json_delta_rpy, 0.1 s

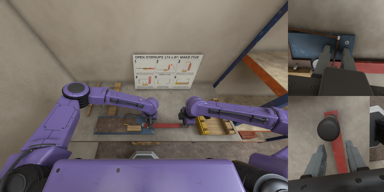R 337 -243 84, 0 -1 -100, -100 0 0, 42. L 374 -34 23, 0 0 -100, -14 -99 0, 26. Base. Head 0 55. Camera 122 0 681, 57 0 -82, 0 -100 0

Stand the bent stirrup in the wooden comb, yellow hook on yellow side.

{"left": {"position": {"x": 0.1, "y": 0.1, "z": 0.7}, "grip": 0.00}}
